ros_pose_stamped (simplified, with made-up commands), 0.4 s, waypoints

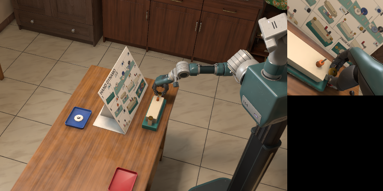R 260 -511 88, 0 -1 -100, 81 -58 0, 17, tips 17 31 124, 24 63 125, 6 63 125, -9 40 60, -21 39 54. Base. Camera 969 752 1481, -31 -64 -70, -92 38 6
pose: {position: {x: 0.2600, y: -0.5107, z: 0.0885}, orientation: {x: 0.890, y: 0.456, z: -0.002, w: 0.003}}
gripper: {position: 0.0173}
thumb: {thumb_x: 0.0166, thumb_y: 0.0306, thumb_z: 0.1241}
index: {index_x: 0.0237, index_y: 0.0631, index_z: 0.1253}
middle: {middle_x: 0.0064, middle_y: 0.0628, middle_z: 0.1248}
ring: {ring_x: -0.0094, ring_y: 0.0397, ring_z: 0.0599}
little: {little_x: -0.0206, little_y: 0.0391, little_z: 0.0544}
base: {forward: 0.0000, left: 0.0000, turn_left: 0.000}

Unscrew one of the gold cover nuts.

pose: {position: {x: 0.2599, y: -0.5131, z: 0.0882}, orientation: {x: 0.691, y: 0.723, z: -0.002, w: 0.003}}
gripper: {position: 0.0028}
thumb: {thumb_x: 0.0148, thumb_y: 0.0413, thumb_z: 0.1210}
index: {index_x: 0.0227, index_y: 0.0568, index_z: 0.1234}
middle: {middle_x: 0.0063, middle_y: 0.0585, middle_z: 0.1238}
ring: {ring_x: -0.0104, ring_y: 0.0407, ring_z: 0.0571}
little: {little_x: -0.0209, little_y: 0.0402, little_z: 0.0517}
base: {forward: 0.0001, left: 0.0000, turn_left: 0.000}
